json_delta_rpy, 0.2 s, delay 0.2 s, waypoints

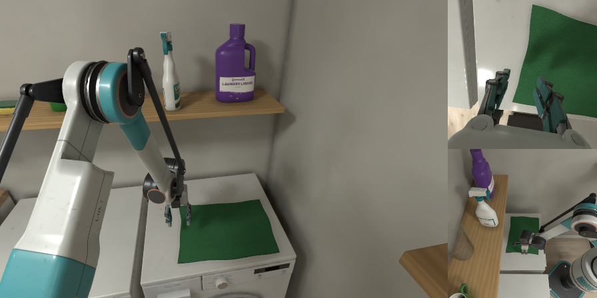R 273 -516 106, 0 0 -100, -76 -65 0, 60. Camera -242 -53 851, 47 -71 -52, -83 -56 1

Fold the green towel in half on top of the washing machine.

{"arm": {"position": {"x": -8.6, "y": -5.4, "z": -59.2}, "rotation": {"roll": -1.9, "pitch": 2.1, "yaw": -4.6}, "grip": 0.39}}
